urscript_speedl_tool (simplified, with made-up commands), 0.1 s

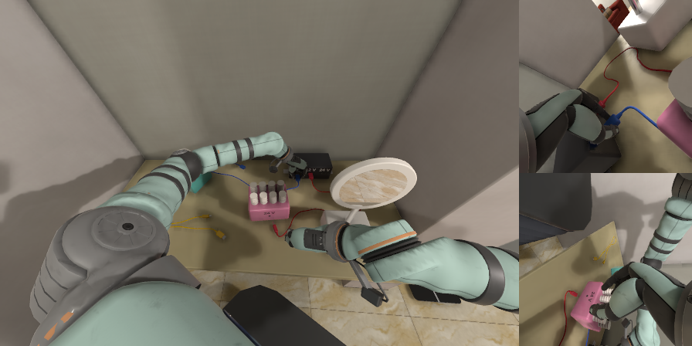R 74 412 170, 7 87 50, -99 0 13, 18, tips 12 18 105, 13 60 105, 5 37 63. L 122 539 470, 3 100 6, -100 3 4, 5, tips 14 -28 104, 13 -52 106, 6 -38 53. Base. Head 35 42. Camera 1385, -5 73 68, 100 6 0

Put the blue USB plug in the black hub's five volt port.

right: speedl(in_tool([0.000, 0.000, 0.000, 0.00, 0.00, 0.00]), a=5)
right: rq_move(198)
right: set_thumb([0.000, 0.000, 0.000])
right: set_index([0.000, 0.000, 0.000])
right: set_middle([0.000, 0.000, 0.000])
left: speedl(in_tool([-0.007, 0.020, 0.000, 0.02, 0.09, 0.26]), a=5)
left: rq_move(255)
left: set_thumb([0.000, 0.000, 0.000])
left: set_index([0.000, 0.000, 0.000])
left: set_middle([0.000, 0.000, 0.000])
set_base([0.000, 0.000, 0.00])
set_head([0.00, 0.00])
